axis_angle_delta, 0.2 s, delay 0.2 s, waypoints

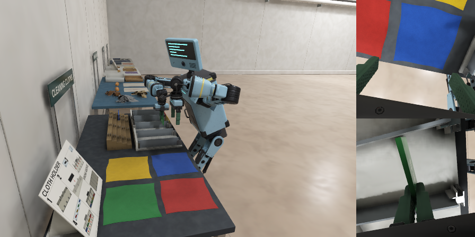R 311 -41 121, 0 0 -100, -100 -1 0, 5. L 329 500 311, 0 0 -100, 0 -100 0, 110. Base. Camera 615 1643 743, -24 -91 -34, -97 24 4

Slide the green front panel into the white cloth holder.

right position: -2.1 0.0 -0.6; rotation: 0.83 -0.56 -0.08 0.3; gripper: 0.0
left position: 0.0 0.0 0.1
base: 0.0 0.0 0.0
